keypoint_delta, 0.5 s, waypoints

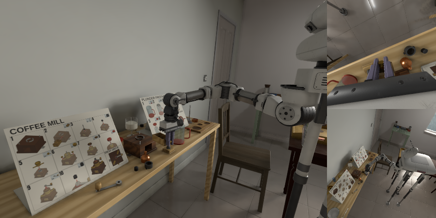R 45 384 826, 0 100 -1, -74 0 -67, 14. Base. Camera 490, 1 24 97, 100 -3 0

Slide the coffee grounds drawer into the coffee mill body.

R497571508483499495513499505
